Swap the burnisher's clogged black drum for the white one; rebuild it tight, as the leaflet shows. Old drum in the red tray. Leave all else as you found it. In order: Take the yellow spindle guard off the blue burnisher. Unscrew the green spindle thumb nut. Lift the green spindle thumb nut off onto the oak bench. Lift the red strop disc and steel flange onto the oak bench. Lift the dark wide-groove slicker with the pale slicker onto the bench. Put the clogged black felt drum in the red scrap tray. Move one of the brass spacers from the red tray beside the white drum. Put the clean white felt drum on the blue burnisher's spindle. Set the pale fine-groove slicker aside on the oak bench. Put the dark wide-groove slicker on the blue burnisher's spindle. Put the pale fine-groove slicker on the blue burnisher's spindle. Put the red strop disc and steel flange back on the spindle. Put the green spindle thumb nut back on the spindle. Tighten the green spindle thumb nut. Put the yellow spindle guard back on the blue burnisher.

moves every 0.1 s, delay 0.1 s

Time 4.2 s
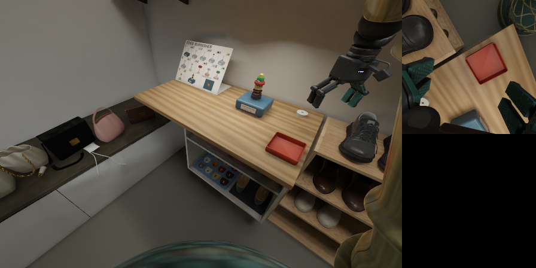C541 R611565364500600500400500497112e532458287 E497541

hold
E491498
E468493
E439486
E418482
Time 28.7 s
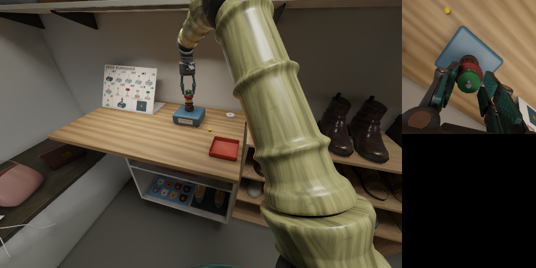C536 R484574460499600500400499502044e516489347 E473536

R500500499500557500500
R500500500500556499500
R500499500500556499500
R499500500500557500500
R500500500500557500500
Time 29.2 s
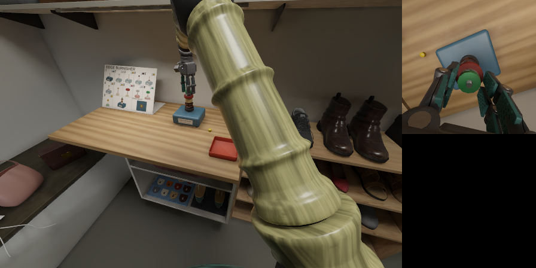C536 R484574461500600500453500588044e501492344 E473536

R500500500500556500500
R500499499500540500500
R499500499500517500481
hold
R500500500
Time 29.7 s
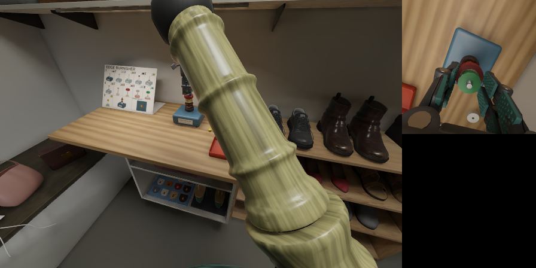C536 R484574460499600500520500598039e492495342 E473536

hold
R500500499500498500500
R500500499500482500500
R500500499500459500500
R500500499500445500500
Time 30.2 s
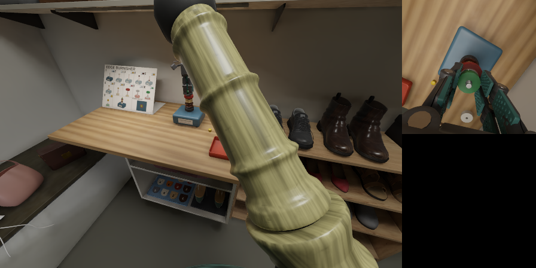C536 R484574461500600500501500600033e494495342 E473536

R500500499500441500500
R500500499500441500500
R500500499500441500500
R500500499499440500500
R500500499499441501500
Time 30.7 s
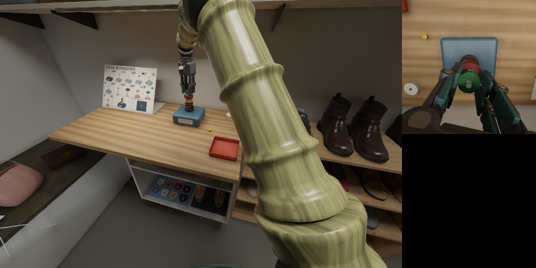C536 R484574461500600501412500548033e507490345 E473536

R500500499499441500500
R500500499499441500500
R499500499499441500500
R499500499499442500500
R499500499499442500500
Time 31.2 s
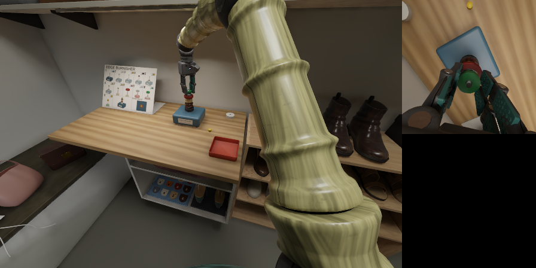C536 R484574461500600501417500444033e522489349 E473536

R499500499499441500500
R499500499499441500500
R499500499499442500500
R499500499499441500500
R499500499499441501500
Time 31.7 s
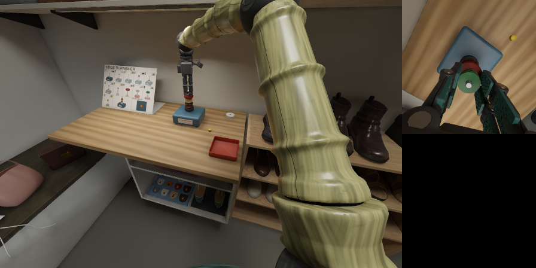C536 R484574461500600500512500401033e536492355 E473536

R499500499499442501500
R499500499499444500500
R499500499499445500500
R498500499499444500500
R499500499499444500500
